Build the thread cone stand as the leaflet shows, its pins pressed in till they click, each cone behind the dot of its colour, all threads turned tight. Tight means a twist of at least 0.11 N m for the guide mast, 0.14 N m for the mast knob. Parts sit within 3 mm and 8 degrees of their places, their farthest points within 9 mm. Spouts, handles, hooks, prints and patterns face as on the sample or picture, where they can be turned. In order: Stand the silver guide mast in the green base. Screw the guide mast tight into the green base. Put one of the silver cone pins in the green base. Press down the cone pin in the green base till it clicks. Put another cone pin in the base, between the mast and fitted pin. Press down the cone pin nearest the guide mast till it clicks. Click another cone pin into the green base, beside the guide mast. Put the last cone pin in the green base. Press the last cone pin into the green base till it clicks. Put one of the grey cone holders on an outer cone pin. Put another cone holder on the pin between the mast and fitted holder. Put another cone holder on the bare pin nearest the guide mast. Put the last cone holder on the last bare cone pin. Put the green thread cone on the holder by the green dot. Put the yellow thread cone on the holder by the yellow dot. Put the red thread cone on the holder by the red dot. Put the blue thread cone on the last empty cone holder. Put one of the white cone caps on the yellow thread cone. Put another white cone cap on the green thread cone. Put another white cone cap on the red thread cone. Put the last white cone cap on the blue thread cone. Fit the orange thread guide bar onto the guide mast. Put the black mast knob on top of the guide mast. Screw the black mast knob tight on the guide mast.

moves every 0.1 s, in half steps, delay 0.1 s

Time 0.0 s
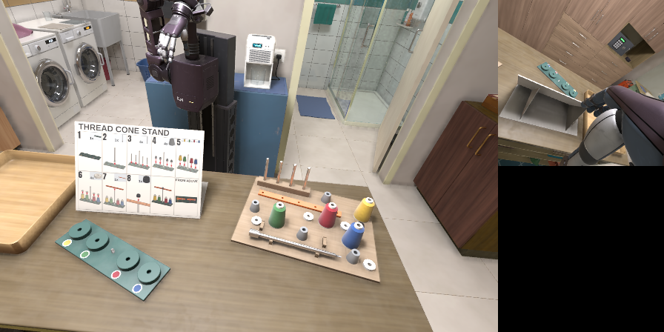C538 R451558473500600500459500409081t513490603i518589604m503590605r489590602l476588586e412525542

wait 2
Ri501500500r500491501l500498501
Rm501500500r500464495l502480506
Ri502500500m502500500r502446473l505455497
Rr502457456l506449473
Rl503468461
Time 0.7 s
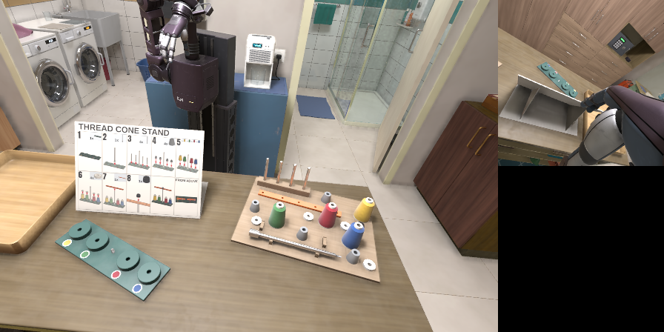C538 R451558473500600500459500409081t513490603i519589604m504590605r490553596l478565591e412525542

Rl502490471
Rl500500486
Rr500501496
R500498500l500501497
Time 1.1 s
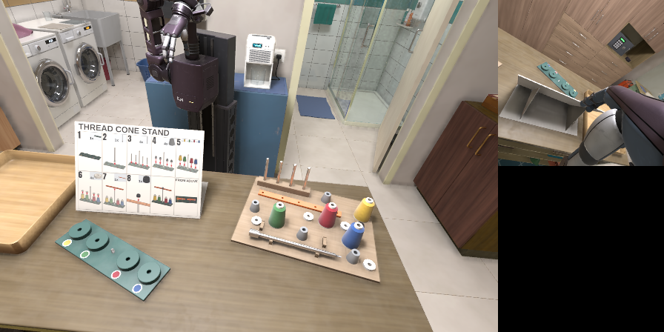C538 R451558473500600500459500409081t513489603i520589604m505590605r491533559l482532553e412524542

R500488500l500500499e500488500
R501476499e500476500
R501466499e500464500
R501458499e500458500
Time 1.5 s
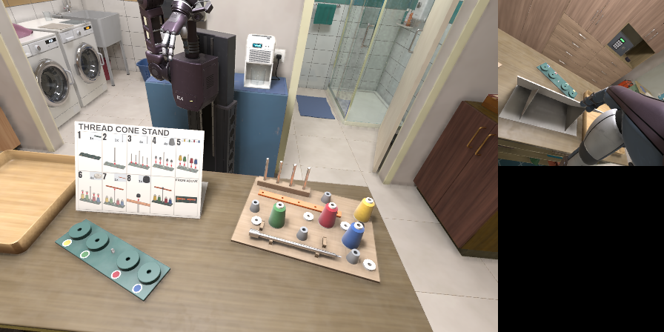C538 R451555473500600500459500409081t513489603i520589604m505590605r491534556l482533550e412522542

R500448500e501454499
R501444501e503454500
R503450500e501456499
R501456499e500456500
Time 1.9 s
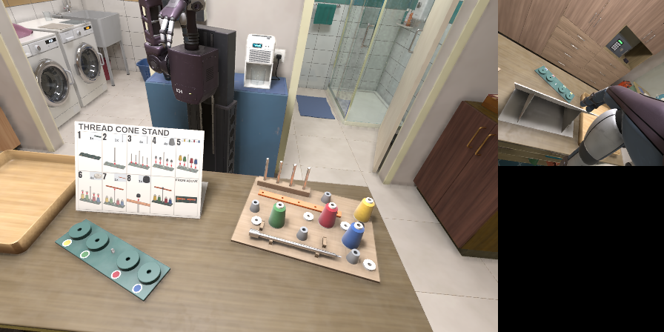C538 R451545473500600500459500409081t513489603i520589604m505590605r491534556l482532550e412513542

R501458499e500456500
R500456500e501456501
R500458500e500458500
R500456500e500458500
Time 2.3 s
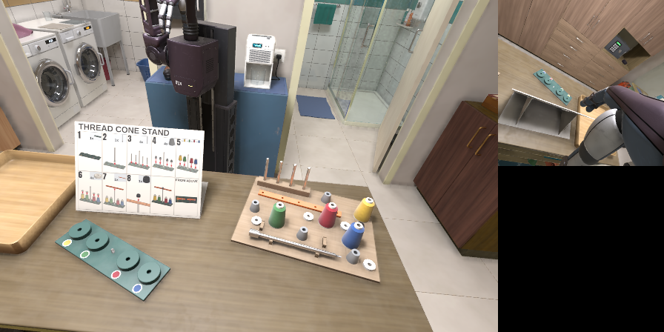C538 R451536473500600500459500409081t513489603i520589604m505590605r491534556l482532550e412504542

R501458499e499456499
R501454499e501454501
R500456500e500454500
R500456500e499456499
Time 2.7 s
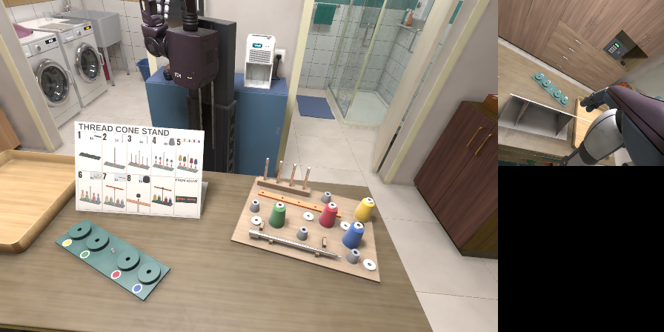C538 R451527473500600500459500409081t513489603i520589604m505590605r491534556l482532550e412495542

R500458500e500456500
R501456499e500456500
R503456500e500456500
R503458500e499456499
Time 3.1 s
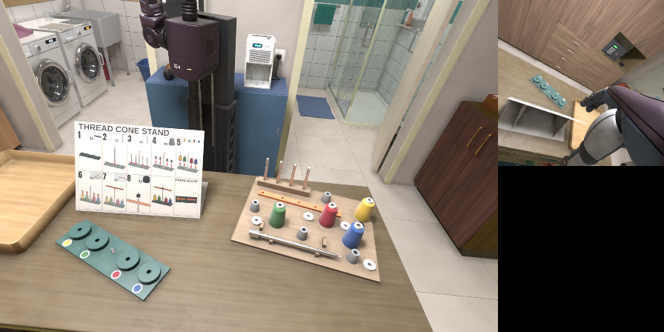C538 R451518473500600500459500409081t513489603i520589604m505590605r491534556l482532550e412486542

R500460500e497456500
R500468500e497456500
R500478500e499466501
hold
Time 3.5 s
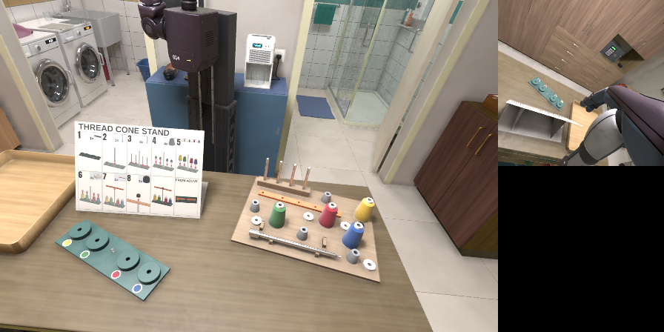C538 R451510473500600500459500409081t513489603i520589604m505590605r491534556l482532550e412477542

hold
hold
hold
hold
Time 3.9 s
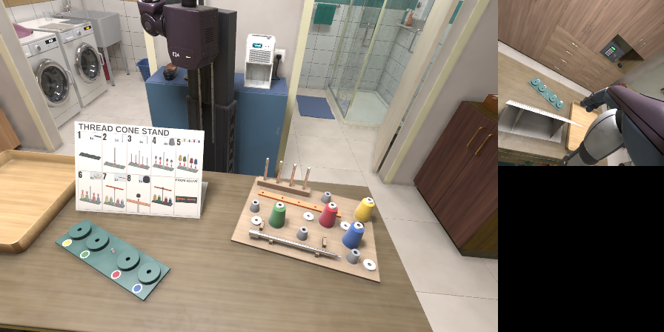C538 R451508473501600500459500409081t513489603i520589604m505590605r491534556l482532550e412475542

B500502501
B499510507
B498523514
B497536522
B496546529
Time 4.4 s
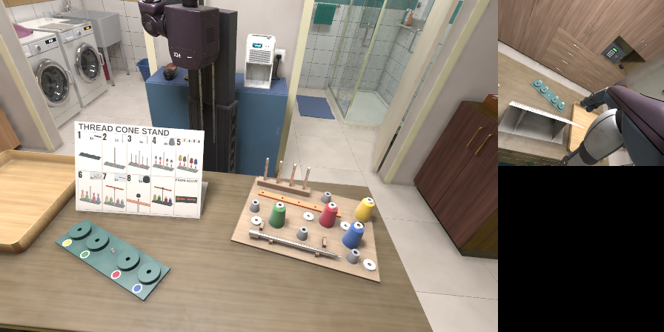C538 R454508472501600500461500408081t513489603i520589604m505590605r491534556l482532550e416475540

B495554534
B494560538
B494562539
B494562540
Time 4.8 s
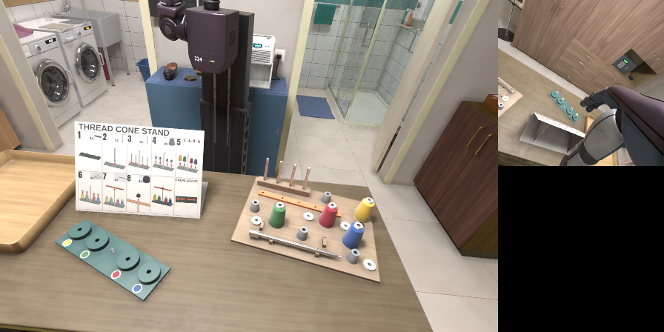C538 R487509465500600500470500405081t513489603i520589604m505590605r491534556l482532550e440475529

B494560538
B494556535
B495548530
B497538524
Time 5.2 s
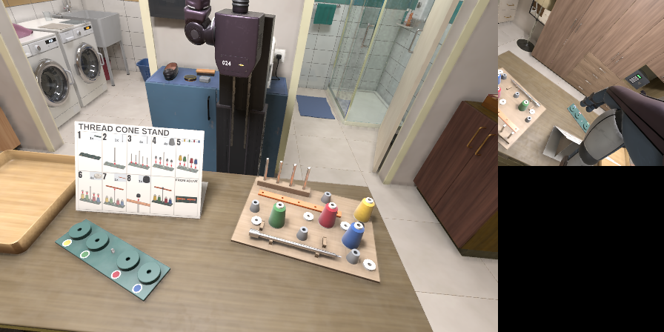C538 R523508462500600500481500402081t513489603i520589604m505590605r491534556l482532550e468475521

B498526517
B499513509
B501507505
B503512508
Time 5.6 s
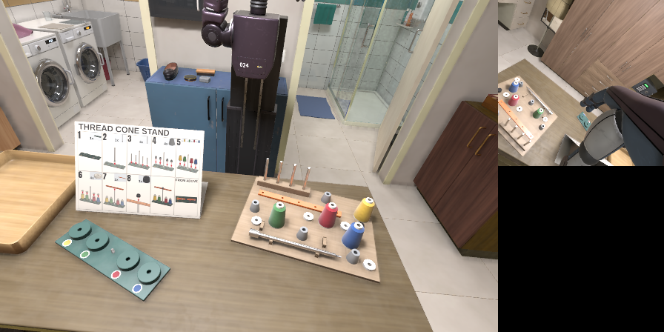C538 R540509462500600500486500401081t513489603i520589604m505590605r491534556l482532550e482475518

R500500497 B506524516
B508537524
B510548531
B511556536
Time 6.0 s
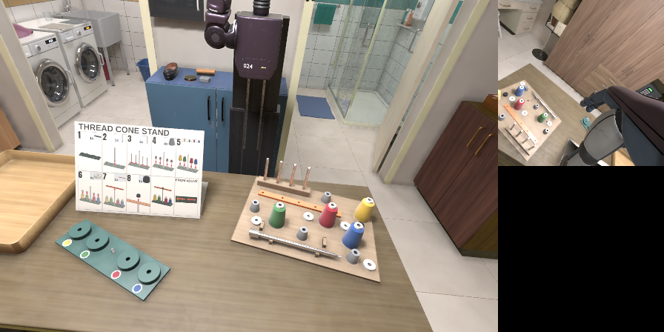C538 R550508461501600500491500400081t513489603i520589604m505590605r491534556l482532550e493475513

B512561540
B513563542
B515562543
B514559540
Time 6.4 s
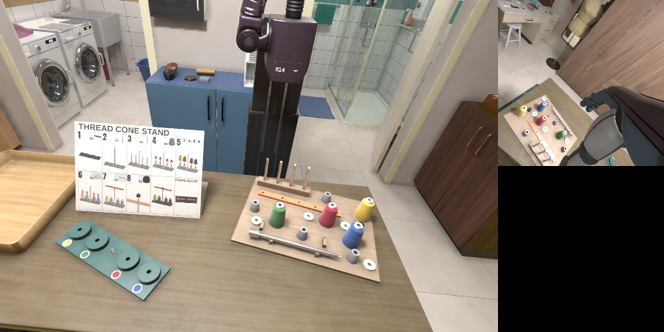C538 R589508461500600499502499400081t513489603i520589604m505590605r491534556l482532550e521475503

B512553535
B509544529
B506534522
B503523514
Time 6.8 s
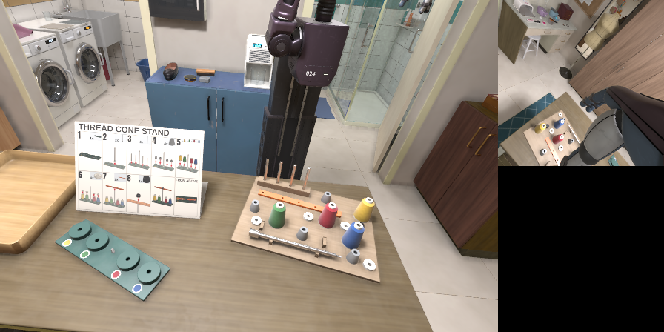C538 R619509456500600501513501401081t513489603i520589604m505590605r491534556l482532550e545475493

hold
hold
hold
hold
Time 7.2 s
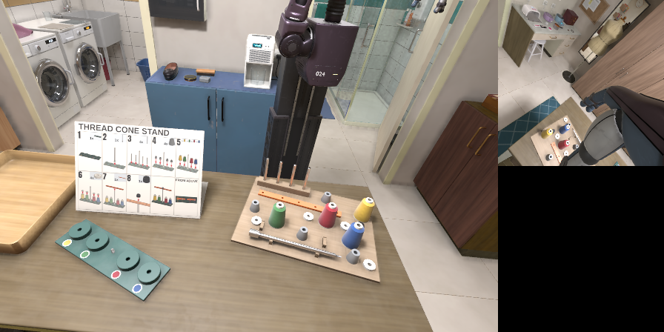C538 R627508459500600500516500401081t513489603i520589604m505590605r491534556l482532550e552475492

hold
hold
hold
hold
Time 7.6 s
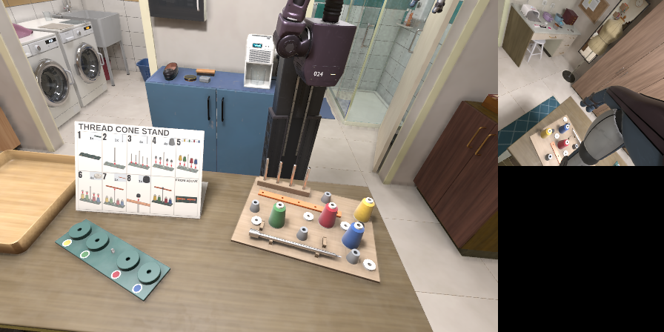C538 R626508459500600500515500401081t513489603i520589604m505590605r491534556l482532550e553475492

hold
R482510486501488499500t500510501i500487501m500489500
R470520476501476499500t500512501i500485501m500488500
R447534459500466497500t500513501i500487500m500488500
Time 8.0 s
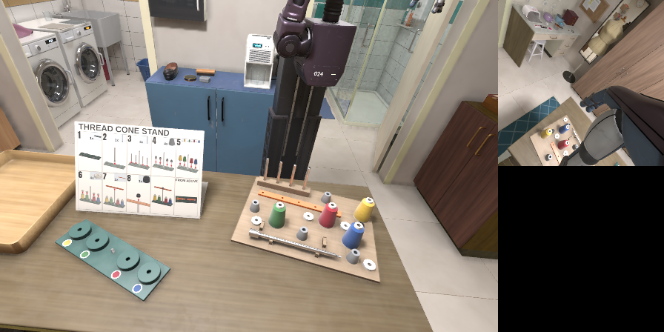C538 R625509459500600500518500402081t513492604i520585605m505587605r491534556l482532550e551475492

R430546445500464497500t500512500i500489500m500488500
R422556439501466499500t500512500i500488500m500488500e420524443
R423560434501470499500t500512500i500488500m500488500e424532444
R429564435501474499500t500511500m500488500
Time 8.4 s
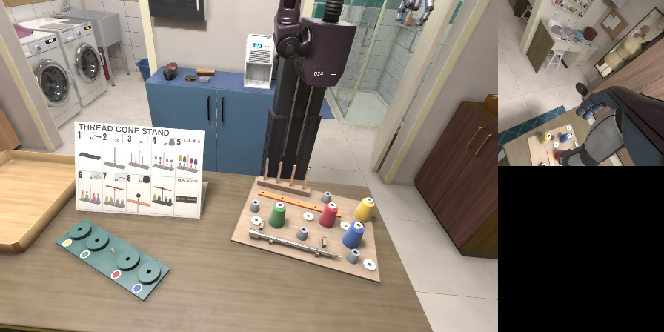C538 R613517449502600501541500409048t513508605i520568606m505570605r491534556l482532550e532479480

R429568438500478500500t500509500i500495500m500495500
R430568439500482500500t500503500i500497500m500495500
R430568436500486500500t500503500m500497500
R432570435500488500500t500504499i500497499m500496499r500500499l501500499e457532485
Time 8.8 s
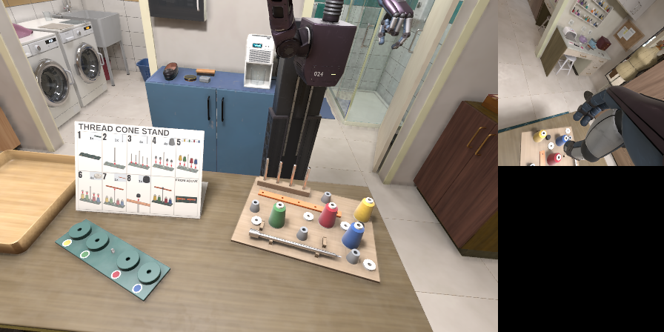C538 R598530437502600501555500417028t513519605i520559605m505560605r491534556l482532550e515490469

R435574435500490503500t500501500i500499500m500499500l501500500
R437576438500494503500t500501500
R437576438499496501500
R440578438499498501500
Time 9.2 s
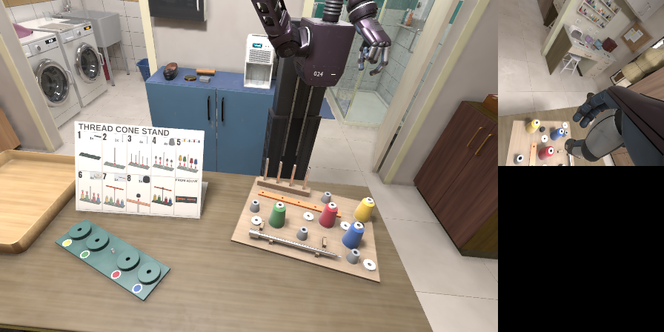C538 R585545425501600501561501421024t513521604i520557605m505558605r491534555l482532550e504500463

R441580437499502501500e479528492
R444580437497504503500
R446580439497506503500e484534488
R447582440498510504500e485542484
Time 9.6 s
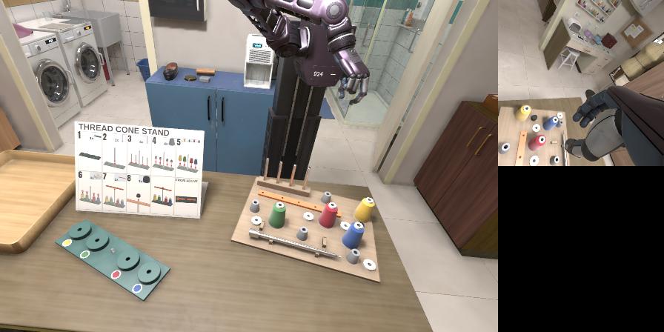C538 R573561413500600500561500420024t513521605i520557605m505558605r491534555l482532550e498510460

R448586439498512504500e490542482
R450588437497514505500e491548481
R451588439496516504500
R455588441496520504500e500544482
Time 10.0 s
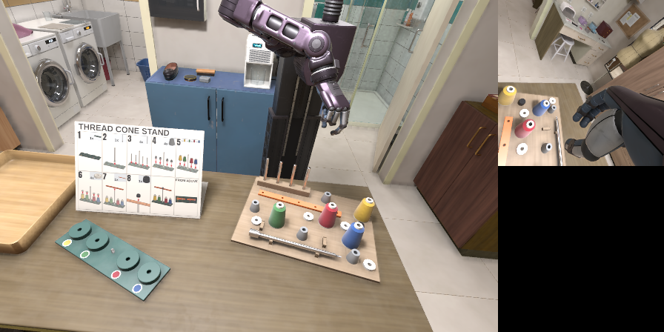C538 R562578401497600499554501416024t513521605i520557605m505558605r491534555l482532550e494522455

R455592441497524505500e506546479
R458592441497526505500e510546478
R460594442497526508500e518540476
R464596444497530508500e527536473
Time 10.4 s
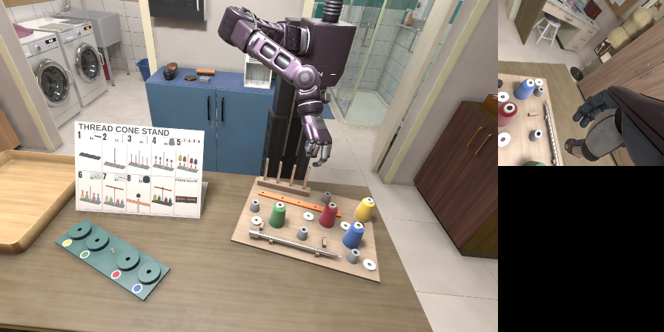C538 R553597390493600497540500408024t513521605i520557605m505558605r491534555l482532550e495534450

R467598444498532507500
R471600446498536507500
R472600447498538510500
R476598449498538510500
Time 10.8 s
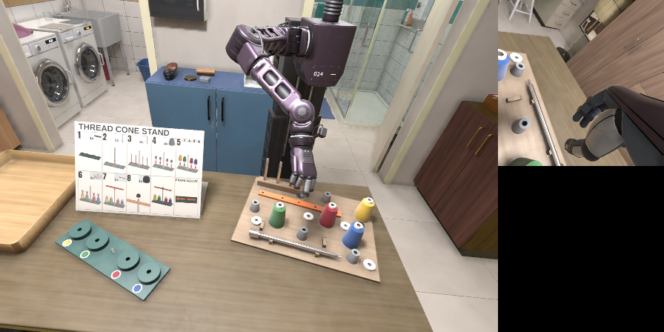C538 R546616380487599498519501402024t513521605i520557605m505558605r491534555l482532550e503544444

R480594453499538508500
R484594458499540508500
R487590461499538508500
R493580468499534508500
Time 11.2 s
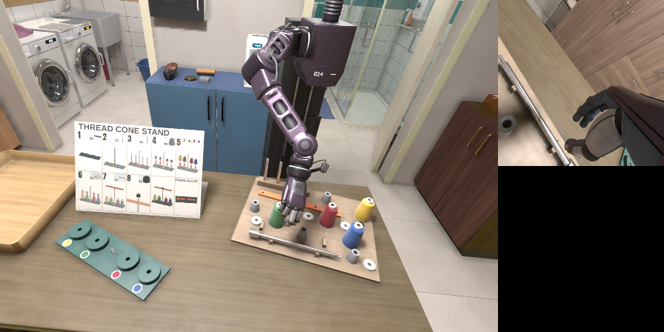C538 R541635372480598502492501400024t513521605i520557605m505558605r491534555l482532550e516558438

R496566477501528507500
R500542484500518503500
hold
hold
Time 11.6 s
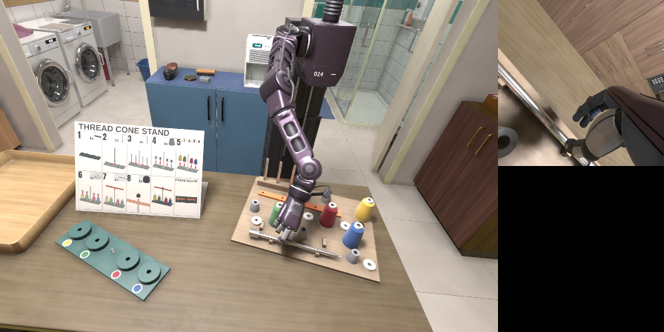C538 R540647369477597506473500404024t513521605i520557605m505558605r491534555l482532550e529570437

hold
hold
hold
R499508487
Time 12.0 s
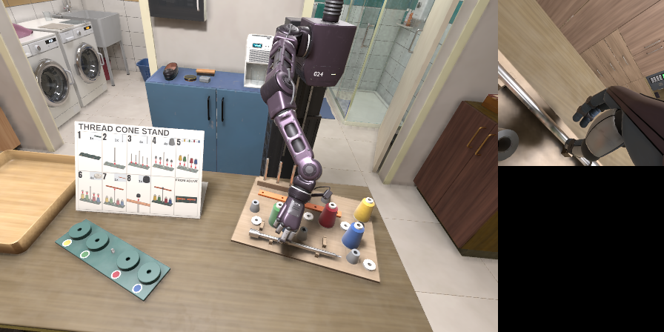C538 R540647369477597506473499404024t513521605i520557605m505558605r491534555l482532550e529570437

hold
hold
hold
R503524495503498500500
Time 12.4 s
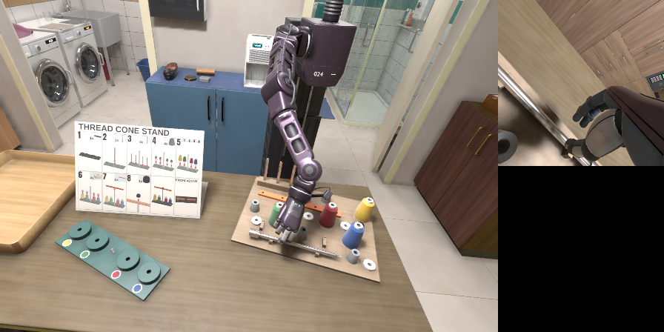C538 R540647368477597506473499404024t513521605i520557605m505558605r491534555l482532550e529571437

R506538498504498502500
R504544496
R502538490
R499528490500500500500
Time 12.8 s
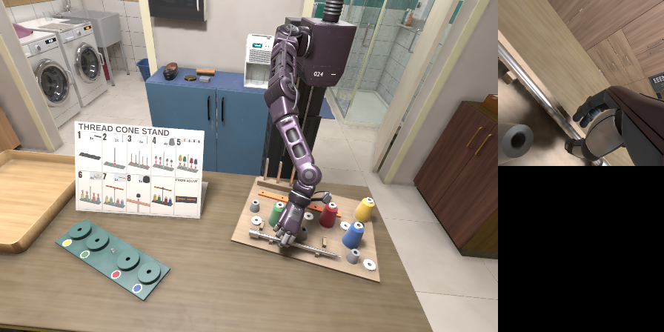C538 R541653369476597507474501404024t513521605i520557605m505558605r491534555l482532550e532574438

hold
hold
Rt500505500i500495500m500495500
hold
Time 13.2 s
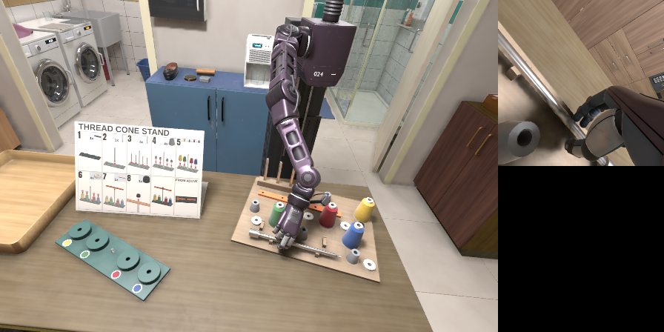C538 R541654369476597507474500404024t513521605i520557605m505558605r491534555l482532550e534577439

Rt500505500i500494500m500494500
Rt500505500i500494500m500494500
Rt500505500i500494500m500494500
Rt500505500m500499500
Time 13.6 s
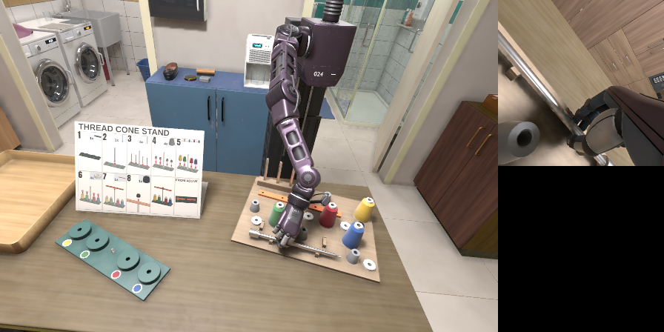C538 R541654369476597507474500404010t513528605i520550606m505551606r491534555l482532550e534577439

Rt500501499i500498499m500498499
Rt501510497i499494498m500494497r500500499l500500499
Rt502518493i498490496m499489495r500500497l500500498
Rt502523490i497487495m499487494l501500498
R501506489l501500498
R499492490i497487495r500500498l501500498
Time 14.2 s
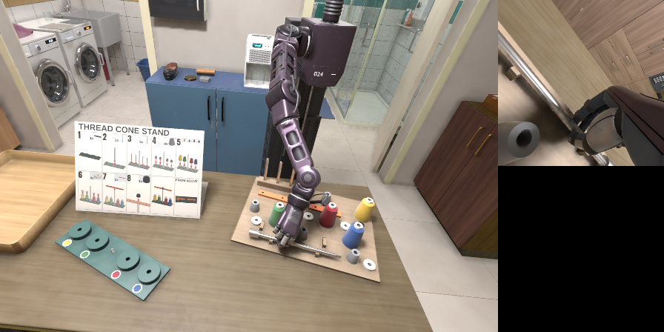C538 R541654369476597507474500404006t513530604i520548606m505549606r491534553l483532548e534577439

R499476490t503522490m499487494r500500498
R499464490r500500498l500500498
R499462490
R499476490m501489494r500500498l500500498
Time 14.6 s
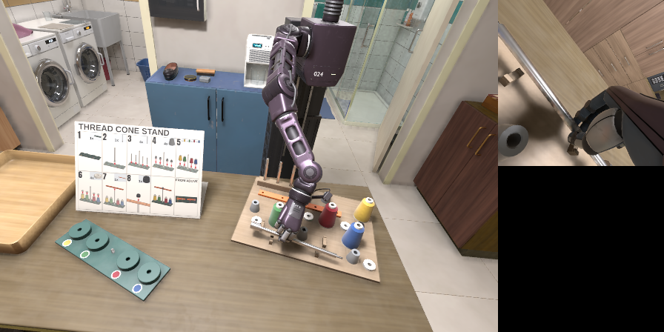C538 R541648369476597506474500404005t513530604i519549606m504548605r492534551l482533546e530572437

R499494493
hold
Rt501522490r500501498l500501499
hold
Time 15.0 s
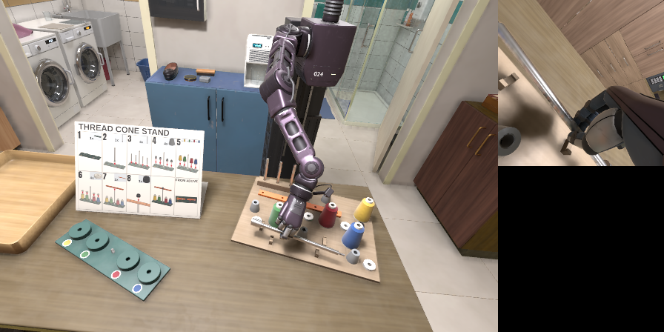C538 R541646369476597507474500404006t514530604i519549606m506548605r492534549l482533544e528569437

hold
hold
R498506491
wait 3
R499472490498500491500
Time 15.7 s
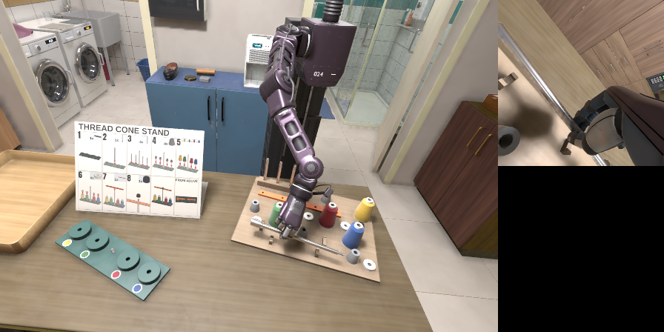C538 R541646369476597507474500404006t514530604i519549606m506548605r492534548l482534544e528569437

R499436490494498484500
R497412484489498475500
R497412481486498469500
R496422477485498465500
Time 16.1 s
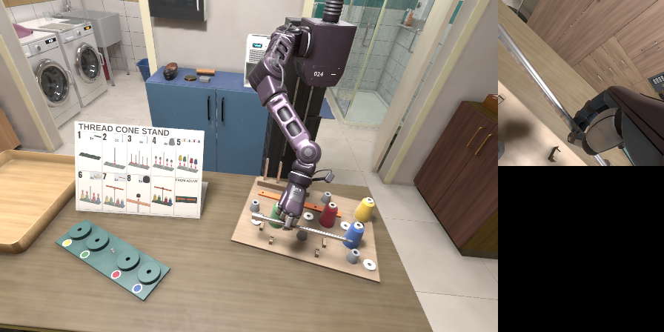C538 R541632368489599500474497403006t514530604i519548606m506548605r492534548l482534544e519560437

R496432477485498465500t500522490m498489495r500501499l500501499
R493442477485498465500
R489450478485498465500
R486456478485498465500
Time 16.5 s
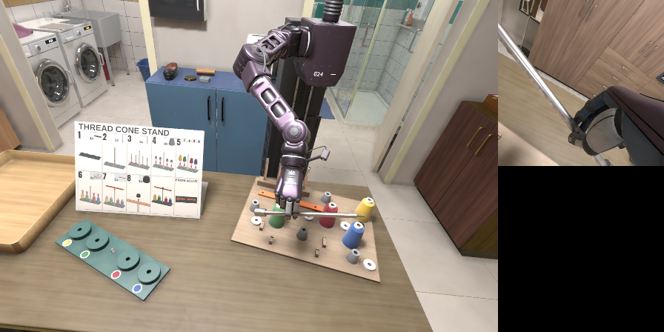C538 R541618364513599489474492404006t512530604i519548606m504549605r492535547l482535543e507553441

R484460479485498465500
R481466479485500465500e454488527
R480470480485500465500
R477474483485500465500
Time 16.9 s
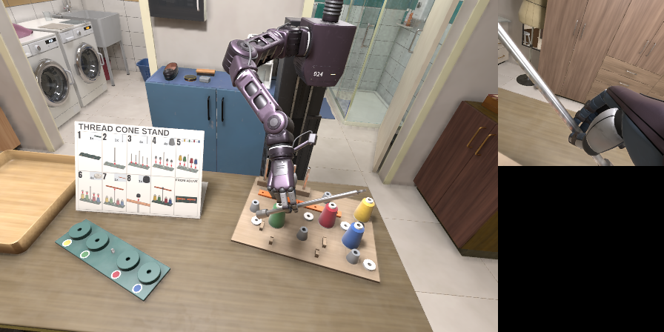C538 R539608361536590478472488405006t512530604i519548606m504549606r492535547l482535543e499552446

R473476484485502465500
R470480484487502464500
R467484484487502464500
R464490486488502465500
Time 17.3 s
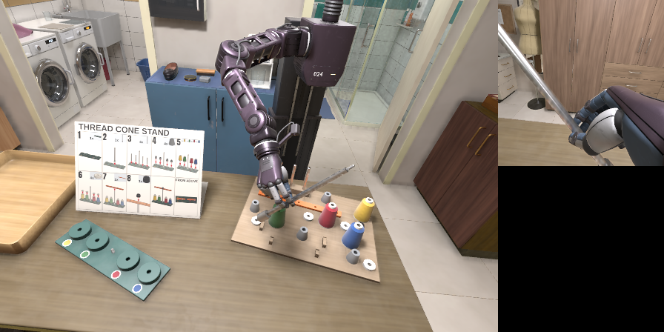C538 R535602359557576468468484407006t512530604i519548606m503549606r492535547l482535543e493554450

R460492488488502465500
R458496489491502465500
R458500489492502470500
R471504488494502481500
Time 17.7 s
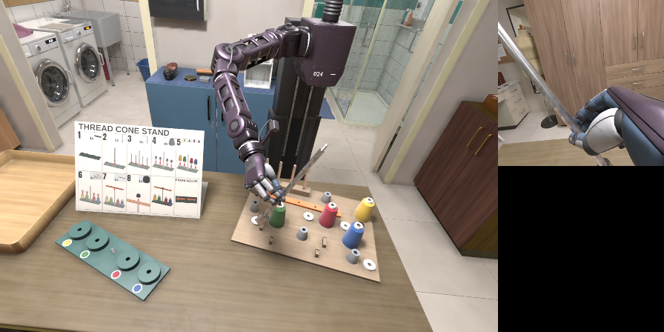C538 R529599359572557460462484409006t512530604i519548606m503549606r492535547l482535543e489557454

hold
hold
hold
hold
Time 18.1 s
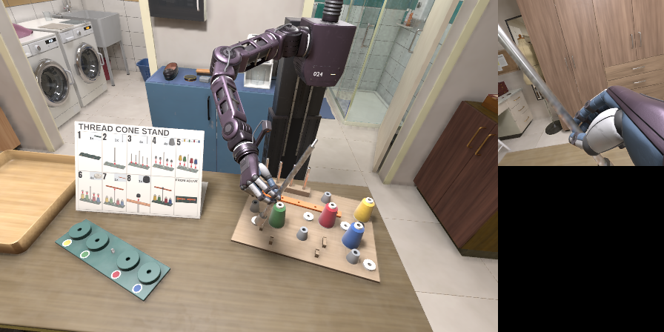C538 R527599359574552458461484409006t512530604i519548606m503549606r492535547l482535543e488559455

hold
hold
R491504487
hold
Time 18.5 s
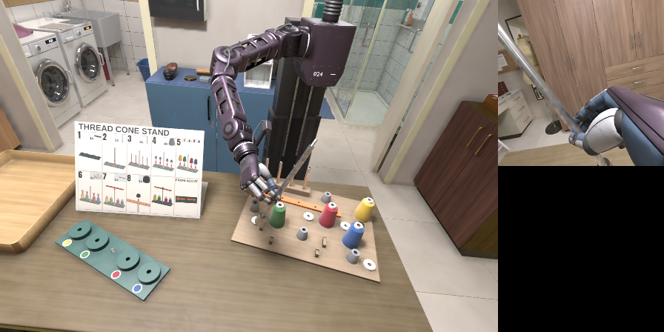C538 R527599359574552458461484409006t512530604i519548606m503549606r492535547l482535543e488559455

hold
hold
B499498501
B498491504
B495480508
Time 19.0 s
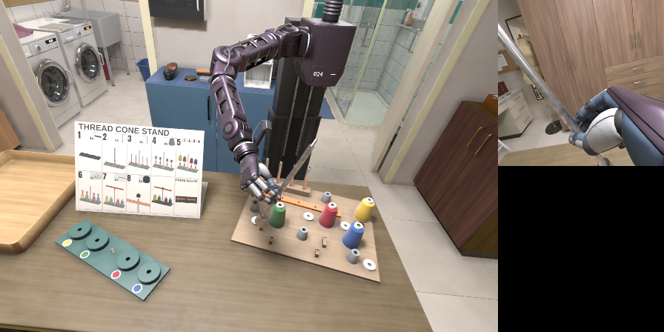C538 R527599359574552458461484409006t512530604i519548606m503549606r492535547l482535543e487559455

B492469513
B490460516
R485506486 B489453519
Rt501521491r499501500l500501500 B488448522
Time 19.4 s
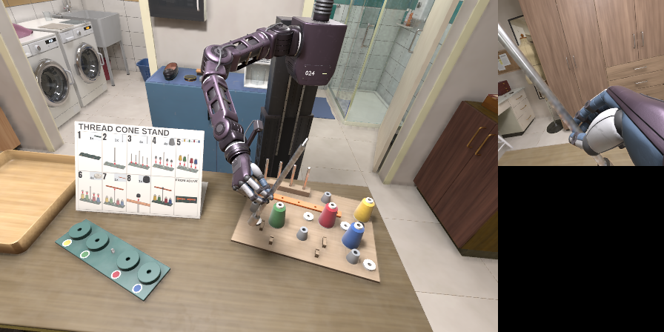C538 R521599359576552461464484408006t512530604i519548606m503549606r492535547l482535543e478559453

B487444524
B486443524
B486444523
B487446522
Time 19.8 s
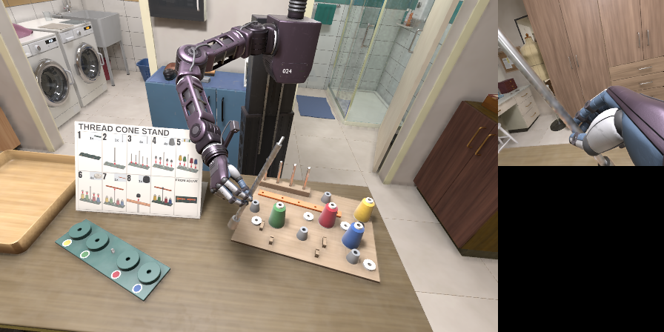C538 R509599356578552466470484406006t511530604i519548606m503549606r491536547l481535543e460559448

B488450521
B489457518
B491465515
B494474511
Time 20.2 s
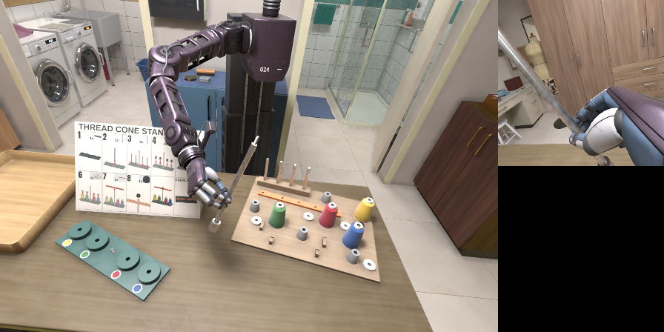C538 R498599354580552471476484404006t511530604i519548606m503549606r491536547l481536543e443559442

B496484507
B498492503
B497493503
B493485507
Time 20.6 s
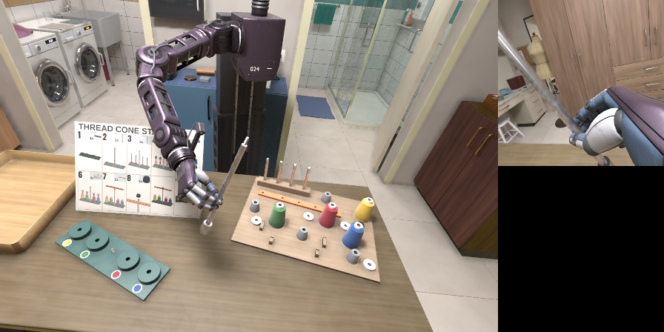C538 R494599353581552473478484404006t511530604i519548606m503549606r491536547l481536543e437559440

B488474513
B484463517
B480455520
B477449523
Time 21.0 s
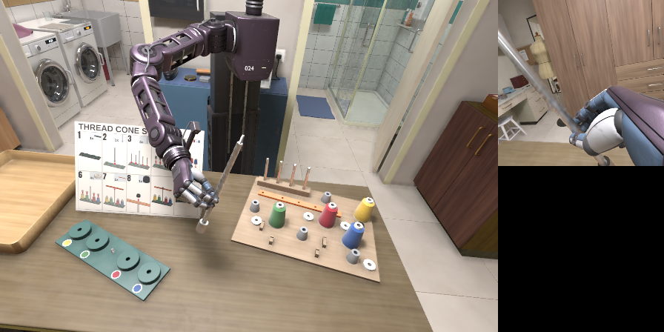C538 R490599354582552476482484403006t511530604i519548606m503549606r491536547l481536543e429559439

B476445525
B476444525
B476445525
B476447524
